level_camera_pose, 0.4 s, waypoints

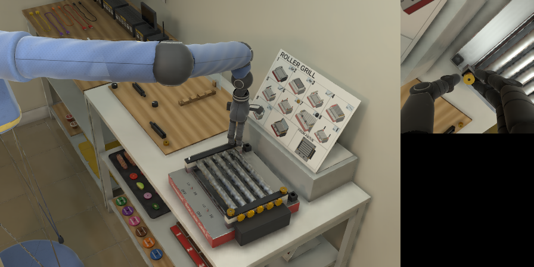R 147 1141 1382, 0 100 0, -31 0 -95, 28, tips 0 -26 176, 15 25 178, -15 25 178. Base. Camera 2160, 0 63 78, 100 0 0
R537785595500600500469500405028t500500500i500500500m500500500 B500500500

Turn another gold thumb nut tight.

R536785596500600500548500412029
